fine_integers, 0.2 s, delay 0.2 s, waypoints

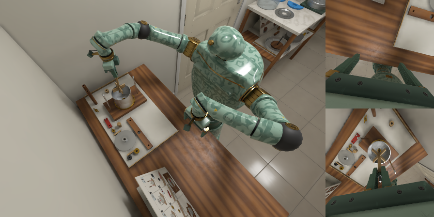R 558 -334 316, -2 2 -100, -54 -84 -1, 11. L 400 139 248, -1 0 -100, 1 -100 0, 110. Base. Camera 709 316 1004, -28 -40 -87, -80 61 -2
55833,-33369,31562,-30036,8770,382,1055,39956,13928,24758,-31390,-141,132,11000,0,0,0

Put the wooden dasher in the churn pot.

56095,-33521,27885,-30142,8654,431,0,40023,13917,24725,-31363,-45,33,11000,28,44,0
